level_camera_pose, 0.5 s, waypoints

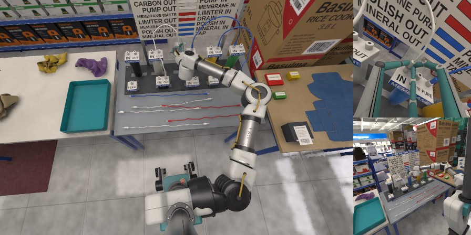R 12 731 778, -13 32 94, 99 -6 15, 6, tips 0 -12 198, 2 7 196, -4 7 197. Base. Camera 1737, 0 93 36, 100 0 0
R503683445487532594599494515006t500500500i500500500m500500500 B500500500

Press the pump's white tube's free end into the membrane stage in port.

R504688445487536593599494515056t500537482i464474475m538474474
